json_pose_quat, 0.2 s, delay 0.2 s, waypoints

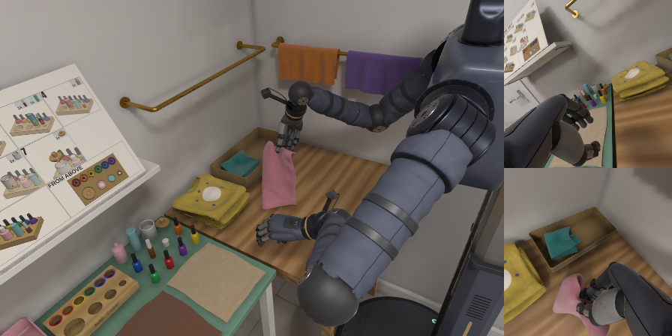R 539 -91 218, 12 45 -89, 37 -85 -38, 0, tips 18 34 125, 21 50 125, 5 48 126, -12 47 122, -28 49 109. L 426 207 123, 45 -7 -89, -88 -23 -42, 32, tips 15 -24 124, 21 -70 126, 4 -70 125, -13 -71 122, -28 -73 109. Base. Camera 95 819 858, 43 -70 -58, -88 -47 -8
{"right": {"position": [0.539, -0.091, 0.218], "rotation": [0.215, -0.956, -0.171, -0.103], "gripper": 0.000, "thumb": [0.018, 0.034, 0.125], "index": [0.021, 0.050, 0.125], "middle": [0.005, 0.048, 0.126], "ring": [-0.012, 0.047, 0.122], "little": [-0.028, 0.049, 0.109]}, "left": {"position": [0.426, 0.207, 0.123], "rotation": [0.117, -0.758, 0.609, -0.202], "gripper": 0.032, "thumb": [0.015, -0.024, 0.124], "index": [0.021, -0.070, 0.126], "middle": [0.004, -0.070, 0.125], "ring": [-0.013, -0.071, 0.122], "little": [-0.028, -0.073, 0.109]}, "base": [0.000, 0.000, 0.000]}

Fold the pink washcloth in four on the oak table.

{"right": {"position": [0.552, -0.097, 0.226], "rotation": [0.173, -0.948, -0.252, -0.091], "thumb": [0.017, 0.057, 0.117], "index": [0.019, 0.036, 0.120], "middle": [0.005, 0.041, 0.123], "ring": [-0.012, 0.048, 0.122]}, "left": {"thumb": [0.015, -0.023, 0.125], "index": [0.021, -0.071, 0.126], "middle": [0.004, -0.071, 0.126]}}
